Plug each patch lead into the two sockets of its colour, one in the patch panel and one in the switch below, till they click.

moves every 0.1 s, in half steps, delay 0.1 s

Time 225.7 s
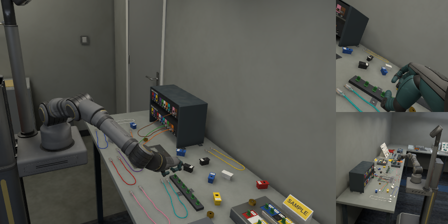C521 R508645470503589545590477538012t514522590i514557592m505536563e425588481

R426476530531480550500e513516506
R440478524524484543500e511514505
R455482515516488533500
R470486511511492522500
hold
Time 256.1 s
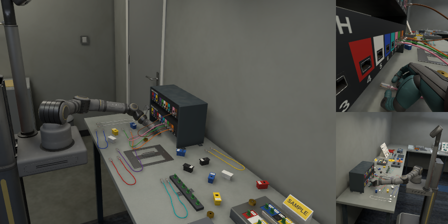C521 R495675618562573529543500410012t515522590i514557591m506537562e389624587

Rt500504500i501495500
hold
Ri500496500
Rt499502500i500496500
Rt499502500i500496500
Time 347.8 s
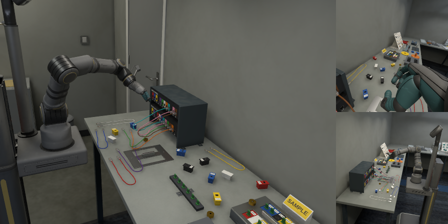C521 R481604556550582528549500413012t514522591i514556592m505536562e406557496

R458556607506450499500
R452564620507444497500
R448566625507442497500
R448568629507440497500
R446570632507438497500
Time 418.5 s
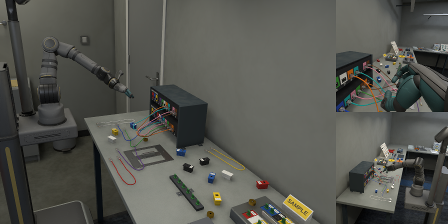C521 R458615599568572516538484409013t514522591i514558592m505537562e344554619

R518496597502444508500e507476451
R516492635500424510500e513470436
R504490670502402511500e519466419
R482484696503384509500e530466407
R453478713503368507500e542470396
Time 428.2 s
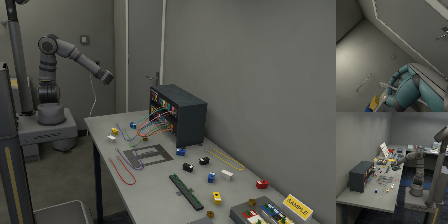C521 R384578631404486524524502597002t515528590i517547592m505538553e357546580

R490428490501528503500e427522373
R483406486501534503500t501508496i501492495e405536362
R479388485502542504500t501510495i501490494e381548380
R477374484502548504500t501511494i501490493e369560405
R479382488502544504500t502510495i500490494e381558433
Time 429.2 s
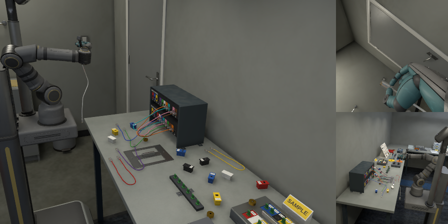C521 R379548628421481559560502580002t514528590i515547592m505538553e326558553

Rt502507497i501493496
hold
hold
hold
hold
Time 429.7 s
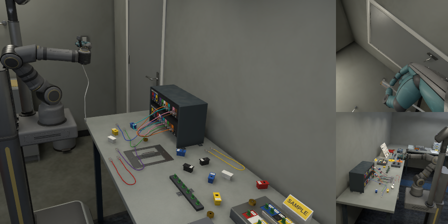C521 R379548628421481559560502580003t514527591i515547592m505538553e326558553

hold
hold
hold
hold
hold
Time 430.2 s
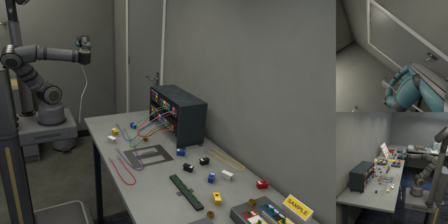C521 R379548628421481559560502580003t514527591i515547592m505538553e326558553

hold
hold
hold
hold
hold
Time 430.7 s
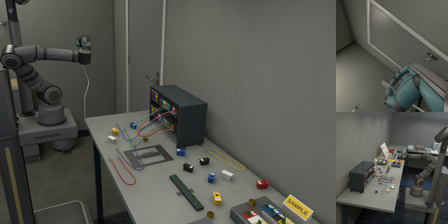C521 R379548628421481559560502580003t514527591i515547592m505538553e326558553

hold
hold
hold
hold
hold
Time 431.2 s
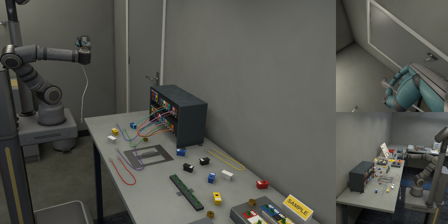C521 R379548628421481559560502580003t514527591i515547592m505538553e326558553

hold
hold
hold
hold
hold
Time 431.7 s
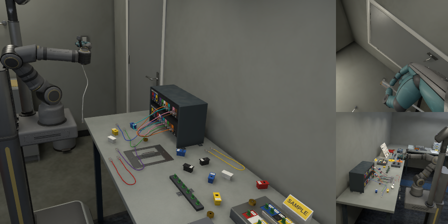C521 R379548628421481559560502580003t514527591i515547592m505538553e326558553

hold
hold
R532496507498502496500e532490495
R563494511495504494500e562482494
R592492517491506489500e589476498
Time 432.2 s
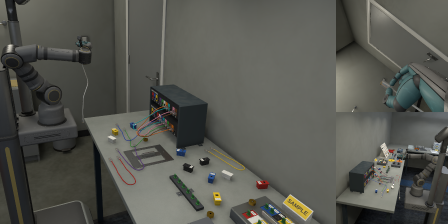C521 R382547629421483559560502580003t514527591i515547592m505538553e330557553

R610492520489506488500e598474509
R625488523489508485500e602466539
R638488525489512485500t503510495i502492495e600458573
R650488525487520484500t502511495i502490494e591456601
R650488525487526484500t502513494i502489493e580464613
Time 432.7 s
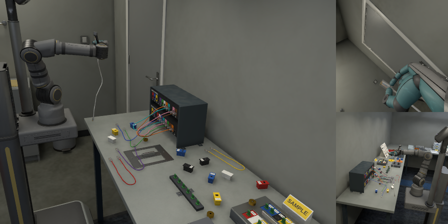C521 R407546633424495565565502576002t515528590i517547592m505538553e350550562

R642486520489536485500t503514493i502487492e559478594
R630484516490546486500t503515492i501486490
R611484508494554488500t503516491i502485489e511492551
R595488502497556493500e487488593
R579496498498558499500i503485490e477492661
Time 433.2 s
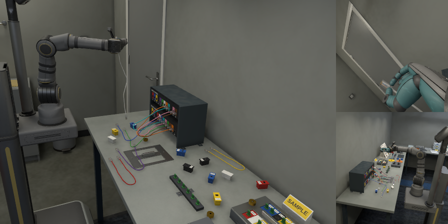C521 R433544637447506584584500554002t514528591i515547592m505538553e358546577

R563496497500558500500e469502680
R552498495503558499500e467516662
R549498492503562499500e462526634
R548496490504572498500e452536623
R548496490503580499500e446546618
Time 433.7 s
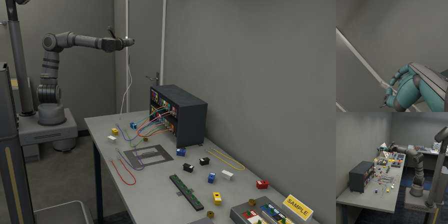C521 R446543637486506599599500514002t514528591i516547592m505538553e351549608

R550498488503584499500e445556612
R551500486504584501500e450564604
R552504485502584501500e459570595
R552506485502586501500e469576588
R552510485501586503500e480576579
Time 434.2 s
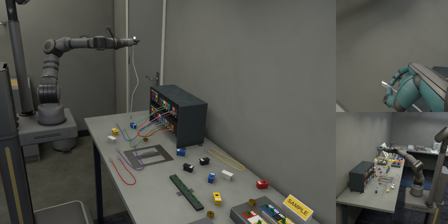C521 R457543634542505590591500457002t515528591i516547592m505538553e342561629

R553512483499588504500e495578571
R556512482498590503500e521590575
R555508484497588501500e558614581
R553508486496584499500e592630575
R551512486497576501500e602618553
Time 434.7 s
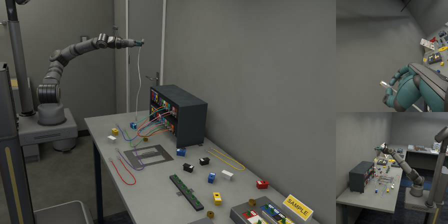C521 R469545630586508551551501414002t515528591i516547592m505538553e348581644

R546514486499568502500t503514492i502487491e598590526
R539510486500556500500t503509495i501491494e582556508
R531506487501546498500t503507496i501493495e567534498
R523520491501534498500i501493496e536518498
R515542493e503514502
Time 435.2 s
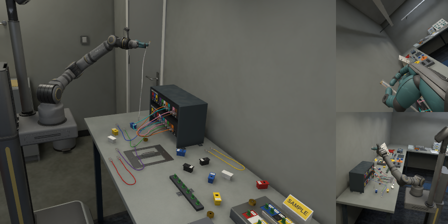C521 R476547627599509515515500401003t516527591i515547592m505538553e364593647

R506574492500508500500e469512510
R499602487499498502500e445510513
R494618477499488504500e422484507
R488624465497476508500t501509495i502492495e411454495
R480626452497464512500t501511494i502491494
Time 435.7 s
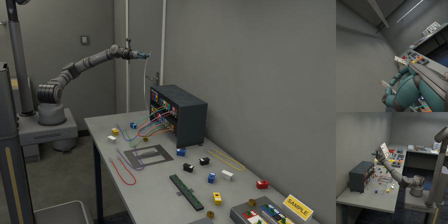C521 R476566624598510516516500401003t516527590i516547592m505538553e353592649

R473630440496458517500t501513494i502489493
R470634441496464524500t501514493i502487492
R470638445494478530500t501515492i502486491
R472638452493498539500t502516491i502485490
R476638457490516546500
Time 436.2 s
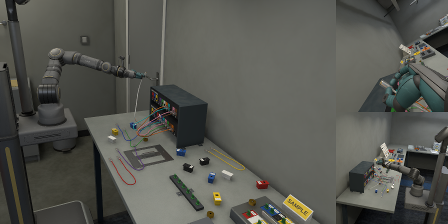C521 R470594614590526535536501407002t516528591i516547592m505538553e343571638

R480634462488528550500
R482630463487534551500
R489628470485532550500
R496626478482524551500e550552527
R509624494482512551500e561532513
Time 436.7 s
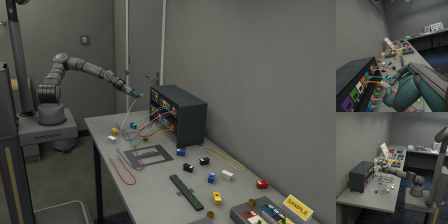C521 R467619607582555516518501402002t516528591i516547592m505538553e347580644

R523620513481496552500
R534616528482484551500
R542614541482474551500
R544610545483470549500
R544606545483470549500
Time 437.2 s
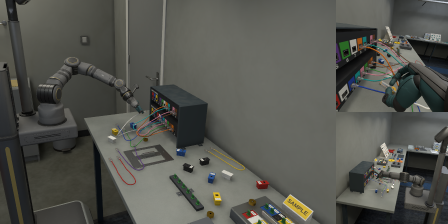C521 R472646612554584510526494404002t516528591i516547592m505538553e364586645

R543600544486470546500
R542596541487472544500
R535582534490476536500
R528562526491482528500
R516538516495488518500
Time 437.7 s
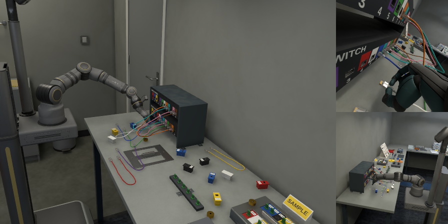C521 R479665620526596508545495411002t516528591i516547592m505538553e380593641

Rt501514492i502487491
R503506502t501509495i502491494
Rt501507497i501493496
hold
Ri497493495
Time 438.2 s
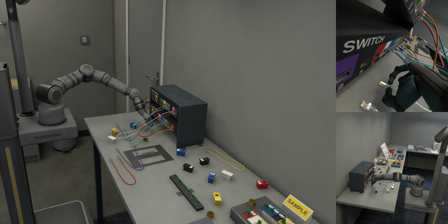C521 R480668621521597508548496412002t516528591i518547592m505538553e382594640

hold
hold
R499498497
hold
R499498497
